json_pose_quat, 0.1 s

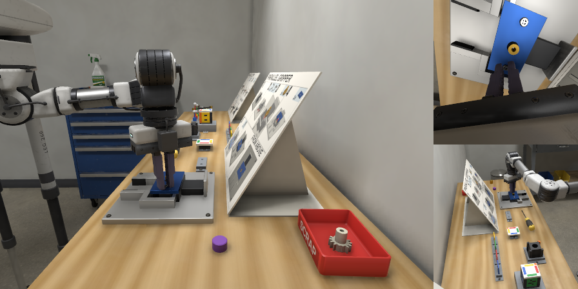R 746 -157 851, 1 -1 -100, 75 67 0, 9. Base. Camera 936 -595 1065, -18 94 -28, 98 18 -1
{"arm": {"position": [0.746, -0.157, 0.851], "rotation": [0.006, 0.409, 0.913, -0.002], "gripper": 0.009}, "base": [0.000, 0.000, 0.000]}

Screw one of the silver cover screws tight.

{"arm": {"position": [0.746, -0.158, 0.851], "rotation": [0.006, 0.405, 0.914, -0.002], "gripper": 0.024}}
